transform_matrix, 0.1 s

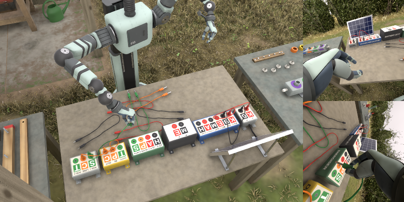R 567 -323 174, 43 -16 -89, 39 92 2, 4, tips 14 27 105, 13 50 106, 5 38 53, -8 36 47. L 346 374 252, 6 -54 -84, -99 -12 0, 14, tips 13 -20 104, 13 -58 105, 6 -37 62, -9 -34 55. Base. Camera 1144 -575 1238, -49 32 -81, 56 83 0
right matrix: -0.815 0.393 0.427 0.567 0.360 0.919 -0.159 -0.323 -0.455 0.024 -0.890 0.174; gripper: 0.004; thumb: 0.014 0.027 0.105; index: 0.013 0.050 0.106; middle: 0.005 0.038 0.053; ring: -0.008 0.036 0.047
left matrix: 0.107 -0.992 0.064 0.346 -0.833 -0.124 -0.539 0.374 0.543 0.004 -0.840 0.252; gripper: 0.014; thumb: 0.013 -0.020 0.104; index: 0.013 -0.058 0.105; middle: 0.006 -0.037 0.062; ring: -0.009 -0.034 0.055
base: 0.000 0.000 0.000

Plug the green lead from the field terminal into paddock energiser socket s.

right matrix: -0.768 0.324 0.553 0.587 0.280 0.946 -0.166 -0.331 -0.577 0.027 -0.816 0.169; gripper: 0.000; thumb: 0.015 0.041 0.101; index: 0.015 0.038 0.102; ring: -0.008 0.037 0.047
left matrix: 0.106 -0.992 0.064 0.346 -0.833 -0.124 -0.540 0.374 0.543 0.004 -0.839 0.252; thumb: 0.013 -0.021 0.104; middle: 0.005 -0.037 0.062
